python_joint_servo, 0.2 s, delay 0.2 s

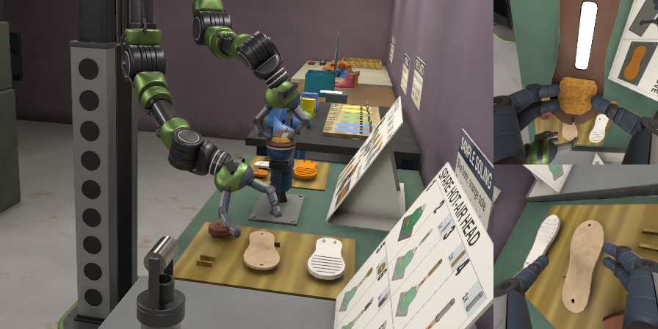R joints 51 -4 73 89 -44 33, 466 -547 842, 57 -49 -67, -82 -44 -37, 81, tips 0 -50 146, 12 48 147, -12 48 147. L joints -57 35 57 -37 -71 -115, 475 -272 961, 3 0 -100, 100 3 3, 40, tips 0 29 129, 12 -29 131, -12 -29 131. Torso joints 760. Base. Camera 655 -1739 1305, -17 95 -27, 98 19 5
right.servo_j([0.889, -0.065, 1.266, 1.556, -0.760, 0.581])
right.gripper.move(0.081)
right.move_thumb(0.000, -0.050, 0.146)
right.move_index(0.012, 0.048, 0.147)
right.move_middle(-0.012, 0.048, 0.147)
left.servo_j([-1.001, 0.603, 0.988, -0.648, -1.239, -2.003])
left.gripper.move(0.040)
left.move_thumb(0.000, 0.029, 0.129)
left.move_index(0.012, -0.029, 0.131)
left.move_middle(-0.012, -0.029, 0.131)
torso.move(0.760)
base.move(0.000, 0.000, 0.000)

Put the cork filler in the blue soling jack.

right.servo_j([0.872, -0.013, 1.281, 1.289, -0.770, 0.917])
right.move_middle(-0.012, 0.049, 0.147)
left.servo_j([-1.001, 0.599, 1.024, -0.641, -1.265, -2.025])
left.gripper.move(0.047)
left.move_thumb(0.000, 0.033, 0.130)
left.move_index(0.012, -0.032, 0.131)
left.move_middle(-0.012, -0.032, 0.131)
